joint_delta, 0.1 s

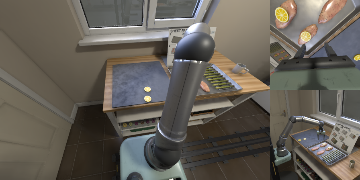R joints 14 27 -24 82 11 73 91, 516 -282 94, 0 0 -100, -77 64 0, 66. Torso joints 352. Base. Head -8 51. Camera 8 139 518, 63 -9 -77, -15 -99 0

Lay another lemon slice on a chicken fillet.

R448438498585478476543500 B500500500
